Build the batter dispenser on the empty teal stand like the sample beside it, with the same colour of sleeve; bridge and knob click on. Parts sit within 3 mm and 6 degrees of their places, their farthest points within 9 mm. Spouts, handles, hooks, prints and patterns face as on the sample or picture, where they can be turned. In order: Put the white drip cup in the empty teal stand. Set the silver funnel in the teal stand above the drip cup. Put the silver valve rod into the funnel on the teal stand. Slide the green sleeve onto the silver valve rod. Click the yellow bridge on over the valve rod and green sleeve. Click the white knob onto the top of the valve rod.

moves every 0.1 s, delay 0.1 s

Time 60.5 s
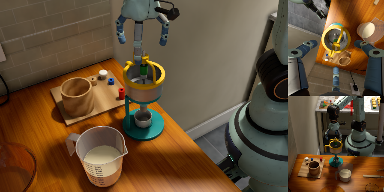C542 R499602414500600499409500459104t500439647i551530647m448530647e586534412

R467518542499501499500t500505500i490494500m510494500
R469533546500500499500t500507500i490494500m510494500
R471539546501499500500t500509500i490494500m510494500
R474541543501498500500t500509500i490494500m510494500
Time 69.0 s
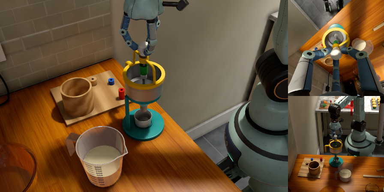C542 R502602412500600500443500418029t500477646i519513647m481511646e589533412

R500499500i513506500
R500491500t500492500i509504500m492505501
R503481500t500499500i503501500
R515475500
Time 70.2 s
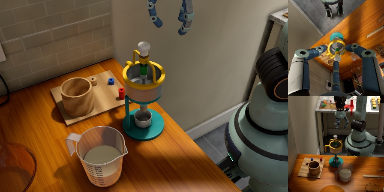C542 R521586412499600500443499418056t500464646i532518646m469518647e607533412

hold
hold
hold
hold
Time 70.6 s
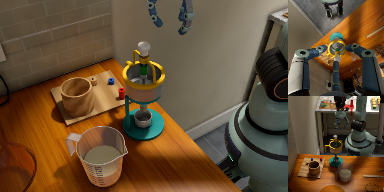C542 R521585412500600500443500418056t500464646i532518646m469518647e607533412

hold
hold
hold
hold
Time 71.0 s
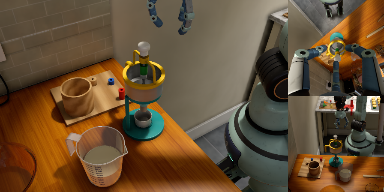C542 R521585412500600500443500418056t500464646i532518646m469518647e607533412

hold
hold
hold
hold
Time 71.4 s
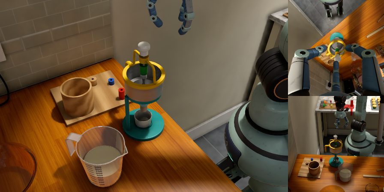C542 R521585412500600500443500418056t500464646i532518646m469518647e607533412

done
